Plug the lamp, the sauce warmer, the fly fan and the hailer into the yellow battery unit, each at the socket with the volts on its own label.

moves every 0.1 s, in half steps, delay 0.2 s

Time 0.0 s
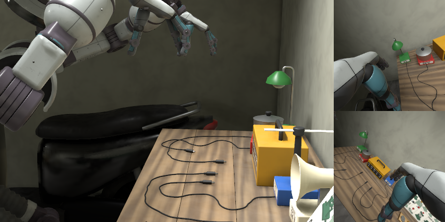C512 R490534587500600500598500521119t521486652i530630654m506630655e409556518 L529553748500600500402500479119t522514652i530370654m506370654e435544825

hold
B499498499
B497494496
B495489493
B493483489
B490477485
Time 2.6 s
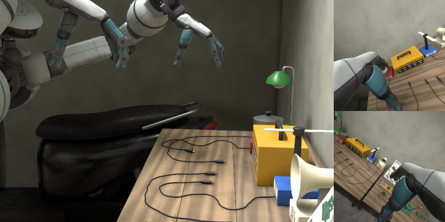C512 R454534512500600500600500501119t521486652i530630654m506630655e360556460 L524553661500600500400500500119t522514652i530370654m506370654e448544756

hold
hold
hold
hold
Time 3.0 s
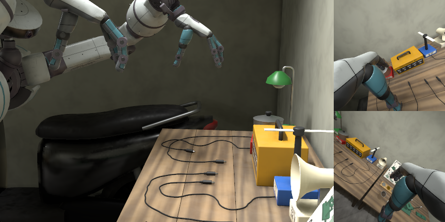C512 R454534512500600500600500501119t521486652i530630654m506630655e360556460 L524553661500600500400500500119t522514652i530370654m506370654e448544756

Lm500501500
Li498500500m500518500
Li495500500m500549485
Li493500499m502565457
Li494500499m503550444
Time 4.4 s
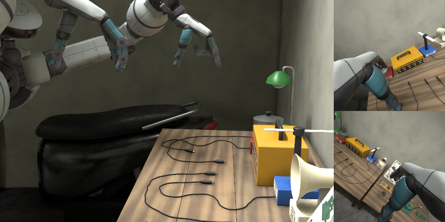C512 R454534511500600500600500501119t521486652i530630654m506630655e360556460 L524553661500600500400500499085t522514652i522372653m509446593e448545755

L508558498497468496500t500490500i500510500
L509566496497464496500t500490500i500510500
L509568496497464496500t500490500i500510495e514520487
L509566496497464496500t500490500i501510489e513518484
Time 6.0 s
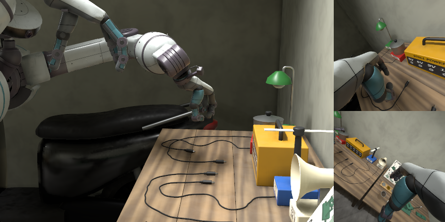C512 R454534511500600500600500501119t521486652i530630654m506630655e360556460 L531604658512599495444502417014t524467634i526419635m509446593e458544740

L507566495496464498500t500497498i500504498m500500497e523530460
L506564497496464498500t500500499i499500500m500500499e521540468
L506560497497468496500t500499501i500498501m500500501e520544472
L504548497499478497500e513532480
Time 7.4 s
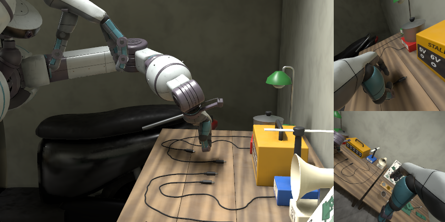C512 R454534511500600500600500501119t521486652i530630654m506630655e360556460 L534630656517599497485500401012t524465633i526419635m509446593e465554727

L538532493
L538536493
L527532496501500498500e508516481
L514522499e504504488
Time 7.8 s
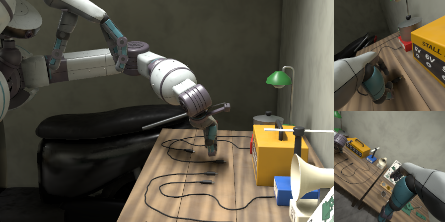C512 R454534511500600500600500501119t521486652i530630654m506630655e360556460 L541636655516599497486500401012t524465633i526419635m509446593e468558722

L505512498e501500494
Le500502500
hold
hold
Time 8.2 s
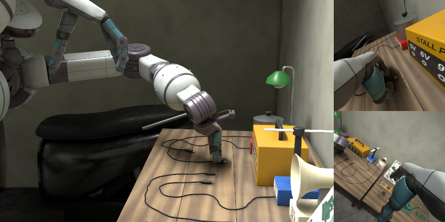C512 R454534511500600500600500501119t521486652i530630654m506630655e360556460 L543638655517598498486500401012t524465633i526419635m509446593e468559720

L500498500
L497504501
L500508500
L500510500
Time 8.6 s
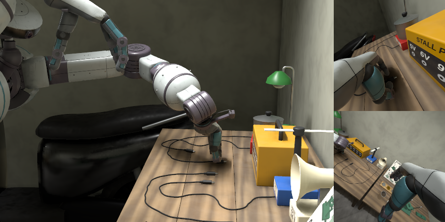C512 R454534511500600500600500501119t521486652i530630654m506630655e360556460 L543639655517598498486500401012t524465633i526419635m509446593e468559721

L500510500
L500510500
L500508500
L500508500
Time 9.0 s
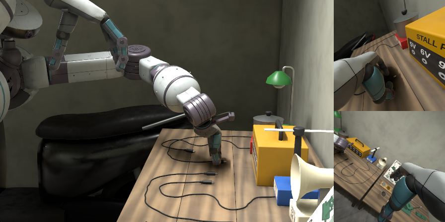C512 R454534511500600500600500501119t521486652i530630654m506630655e360556460 L543641655517598498486500401012t524465633i526419635m509446593e468560721

L500508500
L500510500
L500500500
hold
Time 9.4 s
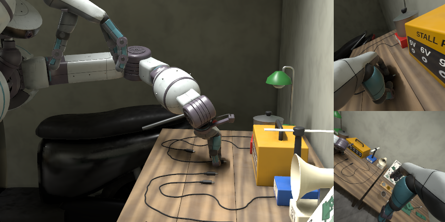C512 R454534511500600500600500501119t521486652i530630654m506630655e360556460 L543642655517598498486500401012t524464633i526419635m509446593e468561721

L502500501
hold
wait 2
Lt500498500i500503500
Lt500495500i500505500
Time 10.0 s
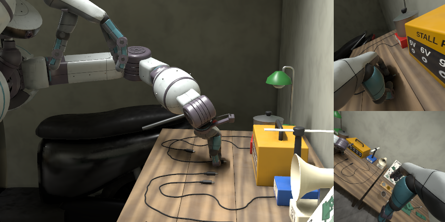C512 R454534511500600500600500501119t521486652i530630654m506630655e360556460 L543642655517598498486500401012t524464633i526419636m509446593e468561721

Lt500496500i500505500
Li501505500
Lt500498500i501505500
Lt500498500i501505500
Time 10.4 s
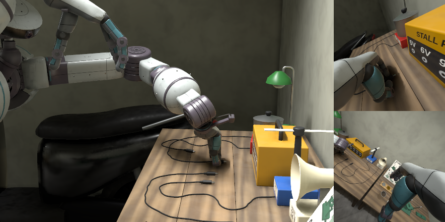C512 R454534511500600500600500501119t521486652i530630654m506630655e360556460 L543642655517598498486500401005t524460633i526424636m509446593e468561721

L500502500t500497500i501505500
Lt499500500i500501500
Lt500499499i500502498m500500499
L500504500t500496498i500504497m500500496
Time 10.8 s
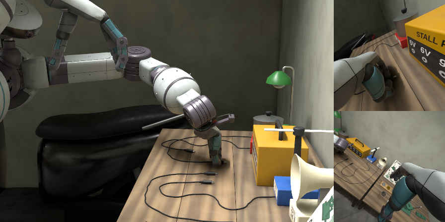C512 R454534511500600500600500501119t521486652i530630654m506630655e360556460 L543642655517598498486500401001t524459633i528429636m509446593e468561721

Lt501494497i501506496
Li501505498m500500496
Lt501494498i501506498m500500496
Lm500500496
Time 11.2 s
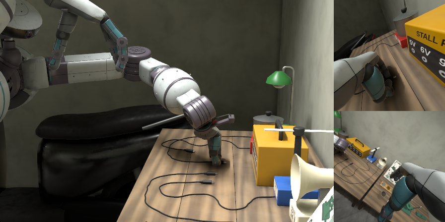C512 R454534511500600500600500501119t521486652i530630654m506630655e360556460 L543642655517598498486500401000t524458632i527430634m509446589e468562721

Lt501494498m500500496
Lm500500496
hold
L500498500m500500496
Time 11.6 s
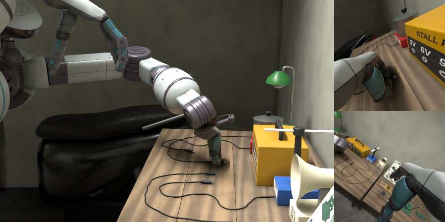C512 R454534511500600500600500501119t521486652i530630654m506630655e360556460 L543642655517598498486500401000t524458632i527431635m509446584e468562721

L501490498
L501478494500498500500
L499462488497496501500t501493498i501506497m500499498
L499454477493494501500
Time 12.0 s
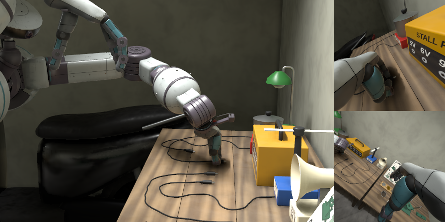C512 R454534512500600500600500501119t521486652i530630654m506630655e360556460 L543640654517598498487500401000t524457632i527431635m509446580e468561720

L497452460491490500500e505482478
L497462446490488502500e509484462
L498478440490490502500
L498492449493492501500
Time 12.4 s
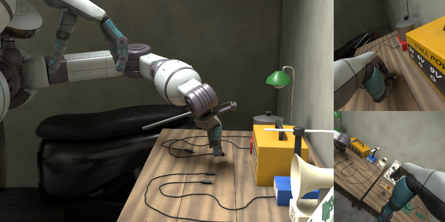C512 R454534512500600500600500501119t521486652i530630654m506630655e360556460 L542631646517598493493494400000t524457633i527431635m509445578e469557716

L497500462495494502500
L501500478t501495498i501505497
L498500490t500497499i500503498
L499500497m500500502
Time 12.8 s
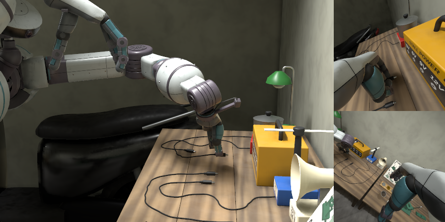C512 R454534511500600500600500501119t521486652i530630654m506630655e360556460 L542630638517598490498490401000t524457633i527431635m509445578e471559710

hold
Lm500500502
hold
hold
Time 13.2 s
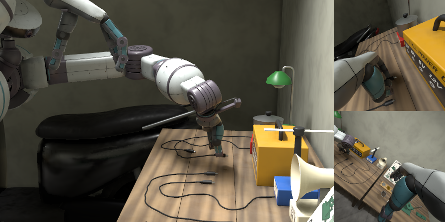C512 R454534511500600500600500501119t521486652i530630654m506630655e360556460 L542630637517598490498490401000t524457633i527430635m509445581e471559710

hold
L516502500
L533506497
L548508494498498499500
L554508493t501497499i501504498m500500501e508506464
L553506494e507500461
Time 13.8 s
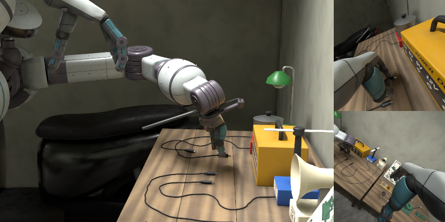C512 R454534512500600500600500501119t521486652i530630654m506630655e360556460 L546631637517598489498490401000t524457633i527430635m509445581e472560706

L548504494501500498500t501496499i501505498m500500499
L543500496t501495498
L536502497i501506497m500500498
L530500498t501494497i501507496
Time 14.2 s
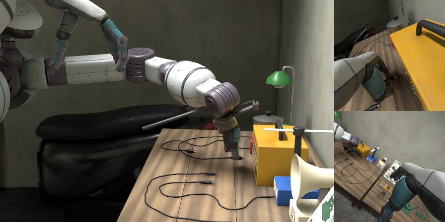C512 R454534511500600500600500501119t521486652i530630654m506630655e360556460 L557632636517598489498489401000t524457633i527431636m509445581e473561698

L524500497
L517500498
L510500498i501506497
L506500501t501495498i501505497
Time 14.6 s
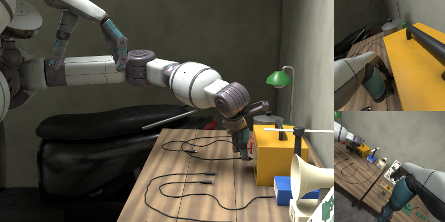C512 R454534511500600500600500501119t521486652i530630654m506630655e360556460 L563632635517598489498489401000t524457633i527431636m509445579e474562693

Lt501494498i501506497
hold
Li501507496
Lt502493497
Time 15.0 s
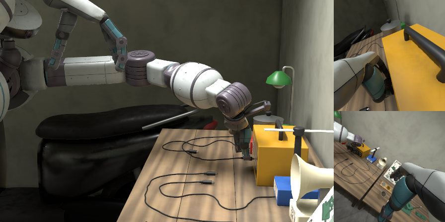C512 R454534511500600500600500501119t521486652i530630654m506630655e360556460 L564632635517598489498489401000t523457633i527431636m509445579e474562693

hold
hold
L504502500500496500500t503488495i502512493m500500501
L505502498500490500500t504482491i504518489
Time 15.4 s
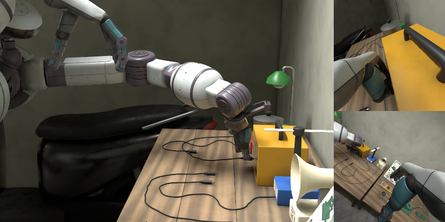C512 R454534511500600500600500501119t521486652i530630654m506630655e360556460 L564632635517598489498489401000t523457633i527431636m509445579e474562693

L508502498500486500500t504480490i504519488
L512502499500488500500t505479489i505520487m500500499
L513502500500490500500
L512502502500492500500t505480490
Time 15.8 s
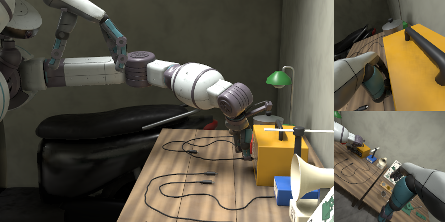C512 R453534511500600500600500501119t521486652i530630654m506630655e360556460 L565632634518598490505489401000t523456633i527431636m509445580e474563689

L515502501500494500500
L517502502500496500500
L517502502500496500500
hold
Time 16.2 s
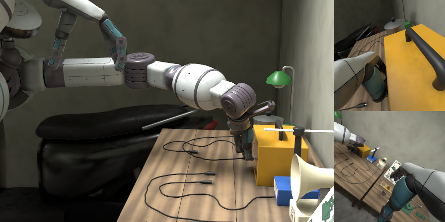C512 R453534512500600500600500501119t521486652i530630654m506630655e360556460 L565632634519598491509489401000t521455633i527431636m509445579e474564687

hold
L504504502500502500500
hold
hold
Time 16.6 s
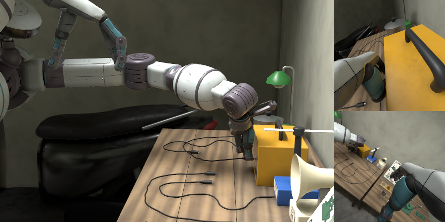C512 R453534511500600500600500501119t521486652i530630654m506630655e360556460 L566632634519598491510489401000t520455633i527431636m509445579e474564687

hold
hold
hold
L503502506501506503500t506484492i504517489
L501502507501512503500t505487493i503515491m500499499
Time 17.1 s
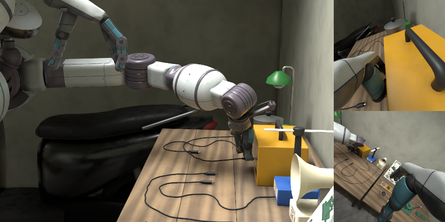C512 R454534511500600500600500501119t521486652i530630654m506630655e360556460 L566632634519598491509489401000t520455633i527431636m509445579e474564687

L498502508501514503500t505489495i503513493
L496502507502514501500t504490495i501511493
Lt503491495i499510494
Lt503491496i500509495
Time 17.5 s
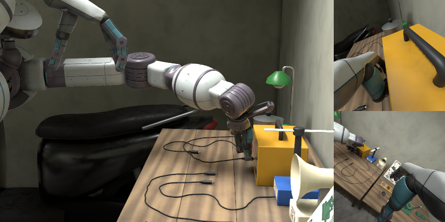C512 R454534511500600500600500501119t521486652i530630654m506630655e360556460 L565632635517598490501490401000t522456633i530432636m509444578e474563691

L499500502499500502500i502508495
Lt503491497i502508496
Lt503492497
Li501507496
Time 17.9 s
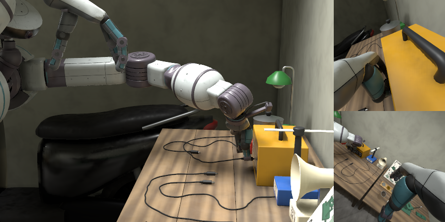C512 R454534511500600500600500501119t521486652i530630654m506630655e360556460 L565632635517598490498490401000t522457633i528432636m509444578e474563692

Lt501494498i500505497
L502500501t500498499i500501499
Lt500501500i500499500
hold
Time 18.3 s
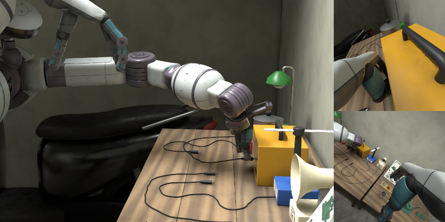C512 R454534511500600500600500501119t521486652i530630654m506630655e360556460 L565632635517598490498490401000t522457633i528431636m509444578e474563692

Lt501501500i500499500
Lt501501500i500499500
Lt501504500i500496500
Lt501507500i499492499m500501505
Lt501504500m500502509
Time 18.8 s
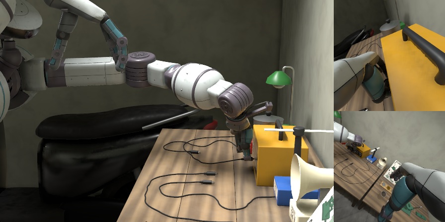C512 R454534511500600500600500501119t521486652i530630654m506630655e360556460 L565632635517598490498490401002t522459633i528430636m509444578e474563692

Lt501500500m500502509
Lt501498500i499499500m500500507
Lt501498500m500500506
L498500499t501498500
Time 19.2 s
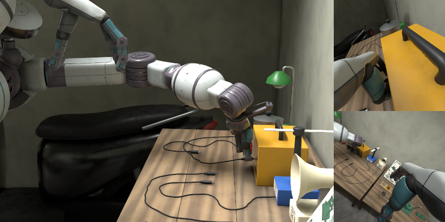C512 R454534511500600500600500501119t521486652i530630654m506630655e360556460 L565632635517598490498490401009t523463633i527422635m509446587e474563692

L496502500500504500500
L494504499501506498500
L494506499499506497500
L494506499498506499500i500501500
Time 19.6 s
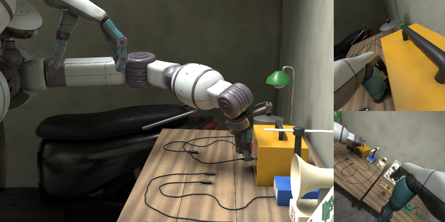C512 R454534511500600500600500501119t521486652i530630654m506630655e360556460 L565633635516598490497490401007t524461633i526422635m509446592e474563693

hold
L498500499
hold
hold
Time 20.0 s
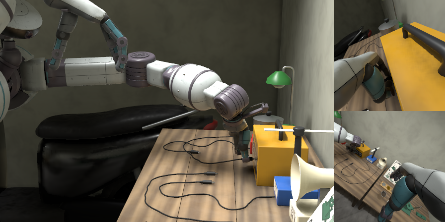C512 R454534512500600500600500501119t521486652i530630654m506630655e360556460 L564633635517598489493490401006t524461633i526423635m509446592e473564695

Lt500499500i500502500
Lt500496500i501505500
Li501505500
Lt500496500i501505500
Lt500501500i500501500
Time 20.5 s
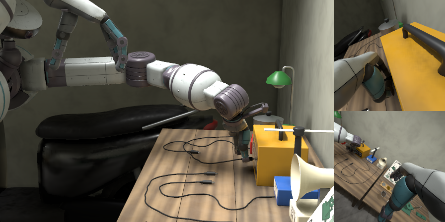C512 R454534511500600500600500501119t521486652i530630654m506630655e360556460 L563633635517598488493489401001t524458633i527427636m509446592e473563695

Lt500499498i500503498m500500499
Lt501496497i501505497m500500496
Lt501494497i501506497
Lm500500496
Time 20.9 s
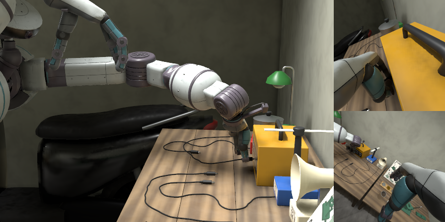C512 R454534511500600500600500501119t521486652i530630654m506630655e360556460 L563633635517598488493489401000t524457633i527429635m509446591e473564695

Lt501493498i501506498m500500496
Lm500500496
Li501506497m500500496
Lm500500496
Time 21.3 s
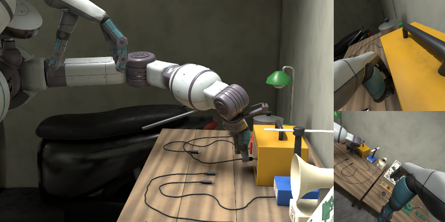C512 R454534511500600500600500501119t521486652i530630654m506630655e360556460 L563633635517598488493489401000t524456633i527429635m509446585e473563695

L502500501500498500500t501491496i502509495m500500496
L503498499502492501500t502485493i503514492m500499498
L506496497502488501500t503481490i504518489m500499498
L509498496500488500500
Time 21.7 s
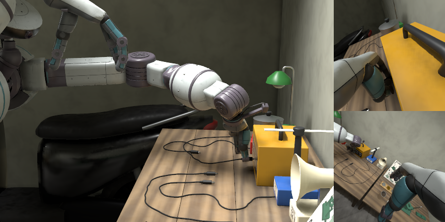C512 R454534512500600500600500501119t521486652i530630654m506630655e360556460 L564633635517598489496490401000t524455633i528429635m509445581e474564694

L511498497500490500500t504481490i504519489
L513500498500494500500
L515500497500496500500
L515502497500496500500
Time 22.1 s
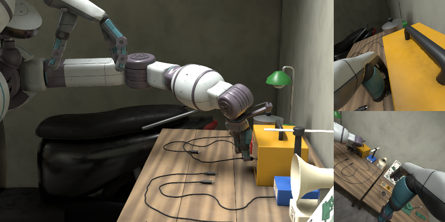C512 R453534512500600500600500501119t521486652i530630654m506630655e360556460 L564633635517598490503490401000t522454632i527429635m509445579e474565690

L515502497
L511502497502498501500
hold
hold
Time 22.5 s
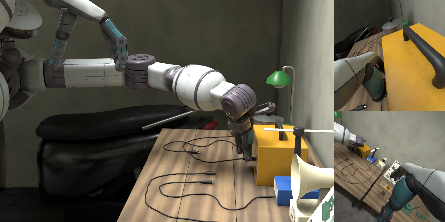C512 R453534512500600500600500501119t521486652i530630654m506630655e360556460 L566633634518598491506490401000t521454632i527429635m509445579e474565688

L507502499500502500500
L504502500500506500500
L501502503500512500500e499490518
L496502503500514500500
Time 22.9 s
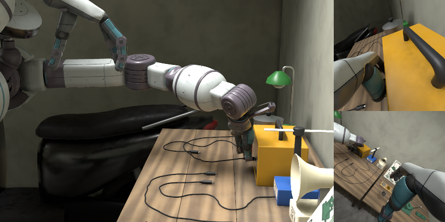C512 R453534512500600500600500501119t521486652i530630654m506630655e360556460 L566633634518598491505490401000t521454632i527429635m509445579e474565688

L494502503500512500500
L496502503499508502500
L497500501
hold
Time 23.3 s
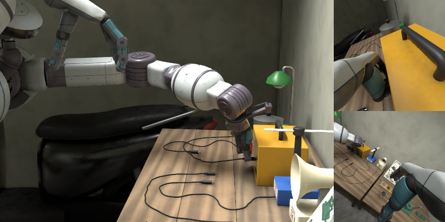C512 R454534511500600500600500501119t521486652i530630654m506630655e360556460 L565633635518598490497490401000t523455633i527430635m509445579e474563692

hold
Lt503486493i503514492
L499500502t501495498i501505498
L500500500t500501500i499500500
Li499499500
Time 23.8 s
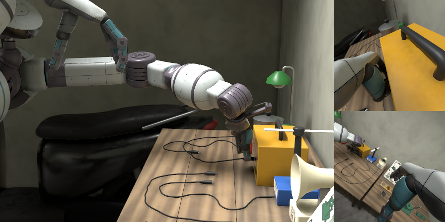C512 R454534511500600500600500501119t521486652i530630654m506630655e360556460 L565633635517598489496490401000t523455633i528430635m509445579e474563692

Lt500500499
Lt500500499i500499499
L497502501t500502499i499497499
L495500502t501507501i499492500m500501504
L492492502t502510500i499491500m500500507
